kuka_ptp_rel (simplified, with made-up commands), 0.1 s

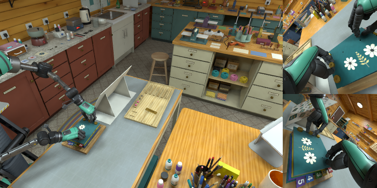R joints 28 14 -49 86 23 -31 5, 517 75 82, 32 28 -91, 66 62 43, 2, tips 15 39 124, 23 56 126, 6 56 126, -10 40 66, -21 39 60. L joints 32 51 -47 98 38 -53 29, 513 227 80, 0 2 -100, -98 20 1, 13, tips 15 -30 124, 24 -59 126, 6 -58 125, -10 -40 64, -21 -39 57. Torso joints 351. Base. Camera 988 -568 977, -12 78 -61, 99 17 1

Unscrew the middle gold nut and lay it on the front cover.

R: PTP_REL {A1 -0.04, A2 0.06, A3 0.07, A4 0.32, A5 -0.09, A6 -0.22, A7 0.08}
R: GRIP(16.3)
L: PTP_REL {A1 1.26, A2 0.61, A3 -1.55, A4 -0.06, A5 1.29, A6 0.81, A7 -0.93}
L: GRIP(0.0)
L: SET_ring({ring_x 0.0, ring_y 0.0, ring_z -1.3})
SET_torso({t1 -1.0})
